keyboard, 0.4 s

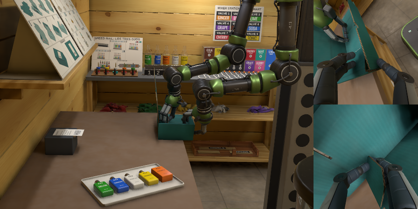R 63 606 1874, -29 93 -22, -57 -35 -74, 0, tips 0 1 141, 12 14 148, -12 12 147. L 171 562 1694, -32 67 67, 66 66 -35, 48, tips 0 34 146, 12 -32 146, -12 -30 146. Base. Camera 1422, 1 27 96, 100 -3 0

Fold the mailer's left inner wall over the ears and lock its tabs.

L> d3 f8 s1 k14 q3 l1 x2 thumb 0 -1 -1 middle 0 -2 0
